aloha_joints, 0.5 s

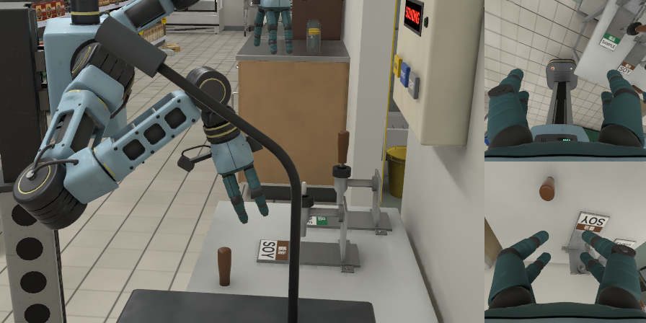R joints -38 42 64 136 -110 105 101, 298 -463 140, 33 -2 -94, 15 99 4, 45, tips 19 -30 131, 19 31 131, -19 31 131, -19 -31 131. L joints 120 -3 -89 53 -65 107 -30, 471 -42 358, 0 0 -100, 0 -100 0, 112, tips 19 66 131, 19 -66 131, -19 -66 131, -19 66 131. Torso joints 670. Base. Camera 21 -1416 548, 25 92 -32, 96 -26 0
[2.102, -0.044, -1.552, 0.931, -1.128, 1.874, -0.522, 1.00, 0.019, 0.066, 0.131, 0.019, -0.066, 0.131, -0.019, -0.066, 0.131, -0.019, 0.066, 0.131, -0.666, 0.741, 1.116, 2.381, -1.913, 1.827, 1.756, 0.40, 0.019, -0.030, 0.131, 0.019, 0.031, 0.131, -0.019, 0.031, 0.131, -0.019, -0.031, 0.131, 0.670, 0.000, 0.000, 0.000]

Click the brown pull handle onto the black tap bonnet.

[2.103, -0.045, -1.551, 0.926, -1.128, 1.875, -0.526, 1.00, 0.019, 0.066, 0.131, 0.019, -0.066, 0.131, -0.019, -0.066, 0.131, -0.019, 0.066, 0.131, -0.791, 0.487, 1.202, 2.391, -1.925, 1.675, 1.351, 0.40, 0.019, -0.030, 0.131, 0.019, 0.030, 0.131, -0.019, 0.031, 0.131, -0.019, -0.031, 0.131, 0.669, 0.000, 0.000, 0.000]
